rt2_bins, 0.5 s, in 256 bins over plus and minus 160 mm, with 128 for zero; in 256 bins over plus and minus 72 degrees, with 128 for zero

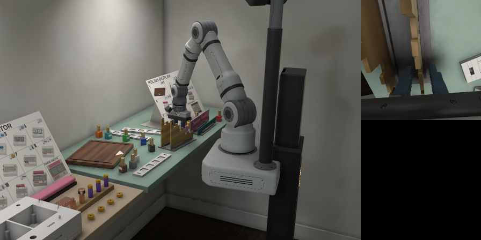R 419 -298 39, 0 1 -100, 96 -28 0, 28. Camera -242 1734 807, 29 -90 -31, -95 -31 1

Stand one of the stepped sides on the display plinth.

0 128 128 128 128 128 128 254
